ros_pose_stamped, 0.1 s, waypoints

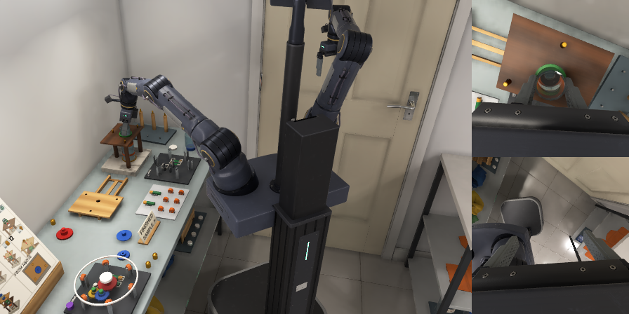R 241 -368 509, 0 0 -100, 0 -100 0, 110. L 674 403 184, 8 20 -98, 92 -40 0, 46. Base. Camera -1039 692 1165, 74 -37 -56, -44 -90 2
right_pose: {position: {x: 0.2411, y: -0.3683, z: 0.5088}, orientation: {x: -1.000, y: 0.000, z: 0.001, w: 0.000}}
right_gripper: {position: 0.1100}
left_pose: {position: {x: 0.6743, y: 0.4032, z: 0.1845}, orientation: {x: -0.831, y: -0.546, z: -0.088, w: 0.060}}
left_gripper: {position: 0.0458}
base: {forward: 0.0000, left: 0.0000, turn_left: 0.000}

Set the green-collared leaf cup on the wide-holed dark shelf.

right_pose: {position: {x: 0.2409, y: -0.3676, z: 0.5091}, orientation: {x: -1.000, y: 0.000, z: 0.001, w: 0.001}}
left_pose: {position: {x: 0.6743, y: 0.4026, z: 0.1836}, orientation: {x: -0.829, y: -0.550, z: -0.086, w: 0.057}}
left_gripper: {position: 0.0569}
base: {forward: -0.0004, left: 0.0000, turn_left: 0.001}
